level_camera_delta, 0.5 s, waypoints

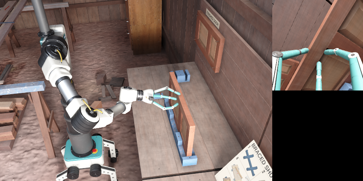R 181 953 1117, 97 25 8, -24 97 -2, 47, tips 0 -37 199, 24 15 198, -18 16 197. Base. Camera 1972, -3 62 79, 100 5 0

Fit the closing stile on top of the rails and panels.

R449484522498495512492t500500501i492494502m499495502 B500500500
